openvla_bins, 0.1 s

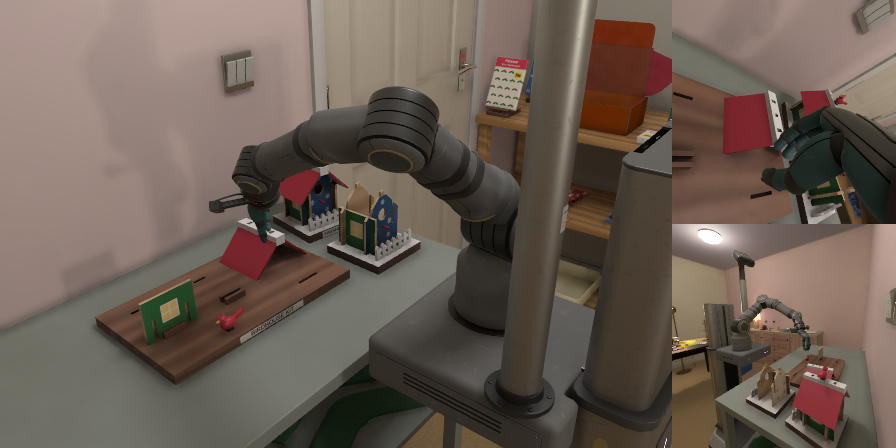R -139 15 1180, 8 84 54, -13 -53 84, 23, tips 13 22 104, 18 58 105, 3 58 105. Base. Camera 688, -3 -89 -45

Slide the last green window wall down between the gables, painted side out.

115 133 119 127 116 120 74 128 128 128 128 128 128 128 128 128 128 128 128
